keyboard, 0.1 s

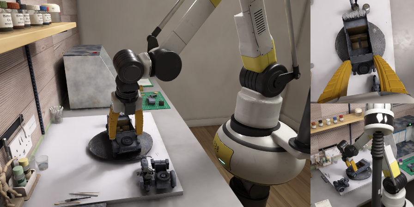R -98 376 685, -10 95 29, 95 0 32, 70. Camera 467, 0 36 93, 100 -1 0

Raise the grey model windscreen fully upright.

> r2 w1 k2 l1 x2
